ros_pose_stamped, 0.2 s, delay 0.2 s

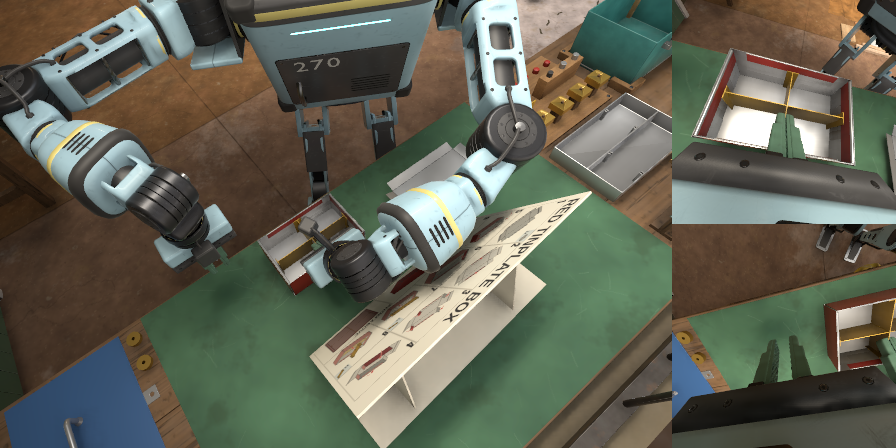R 472 -272 100, 0 -1 -100, -53 85 0, 16. L 437 -90 47, -59 -36 -72, -53 85 1, 0. Base. Camera 787 -18 725, -51 -4 -86, 8 99 -10
right_pose: {position: {x: 0.4717, y: -0.2723, z: 0.1005}, orientation: {x: 0.273, y: -0.962, z: 0.002, w: 0.003}}
right_gripper: {position: 0.0160}
left_pose: {position: {x: 0.4367, y: -0.0899, z: 0.0470}, orientation: {x: 0.257, y: -0.890, z: 0.099, w: 0.362}}
left_gripper: {position: 0.0000}
base: {forward: 0.0000, left: 0.0000, turn_left: 0.000}

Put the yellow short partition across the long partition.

right_pose: {position: {x: 0.4719, y: -0.2721, z: 0.1006}, orientation: {x: 0.273, y: -0.962, z: 0.002, w: 0.003}}
left_pose: {position: {x: 0.4366, y: -0.0899, z: 0.0469}, orientation: {x: 0.257, y: -0.890, z: 0.099, w: 0.362}}
left_gripper: {position: 0.0160}
base: {forward: 0.0000, left: -0.0002, turn_left: 0.000}
